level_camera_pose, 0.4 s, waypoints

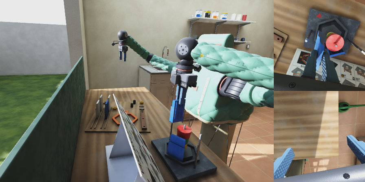R -126 169 1403, 0 100 0, -38 0 92, 110. L 190 235 586, 0 100 0, 33 0 -94, 12. Camera 1344, 1 32 95, 100 -3 0
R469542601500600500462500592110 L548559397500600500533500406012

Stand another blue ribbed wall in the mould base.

L548575396500600500532500405000
